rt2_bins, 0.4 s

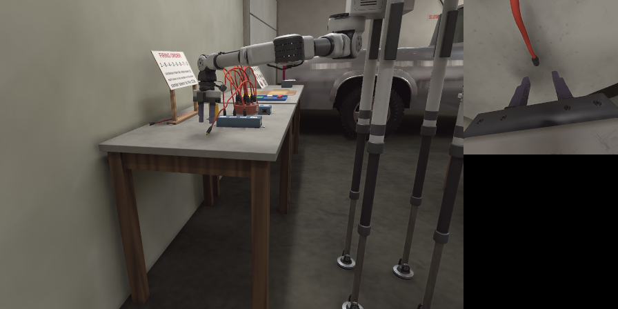R 770 178 867, 4 12 -99, -94 35 0, 44. Base. Camera 350 1302 1102, 26 -92 -31, -97 -26 -3

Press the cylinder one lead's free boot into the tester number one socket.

0 131 127 122 128 127 123 152 128 128 128
